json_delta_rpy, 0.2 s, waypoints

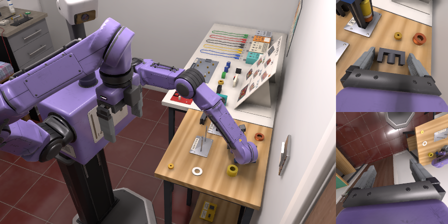R 377 -193 491, 0 0 -100, 0 100 0, 94. L 554 347 22, -26 74 -61, 94 33 0, 90. Base. Camera 729 -564 941, -40 66 -64, 85 52 0

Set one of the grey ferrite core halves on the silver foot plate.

{"right": {"position": {"x": 0.1, "y": -0.2, "z": -0.1}}, "left": {"position": {"x": 0.2, "y": 0.0, "z": 0.0}, "rotation": {"roll": -0.1, "pitch": 0.0, "yaw": 0.0}, "grip": 0.53}, "base": {"forward": 0.1, "left": 0.0, "turn_left": 0.0}}
